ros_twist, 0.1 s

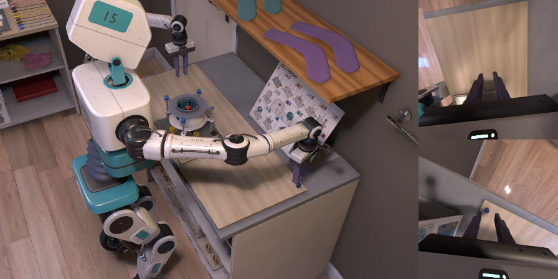R 608 -415 873, -1 1 -100, -95 -31 1, 38. L 454 330 946, 0 0 -100, 100 0 0, 29. Base. Camera -227 -1247 2142, 34 64 -69, 89 -46 0

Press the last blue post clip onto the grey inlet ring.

right_twist: {linear: {x: 0.010, y: -0.006, z: -0.023}, angular: {x: 0.00, y: 0.00, z: 0.00}}
right_gripper: {position: 0.038}
left_twist: {linear: {x: 0.000, y: 0.000, z: 0.000}, angular: {x: 0.00, y: 0.00, z: 0.00}}
left_gripper: {position: 0.029}
cmd_vel: {linear: {x: 0.000, y: 0.000}, angular: {z: 0.00}}
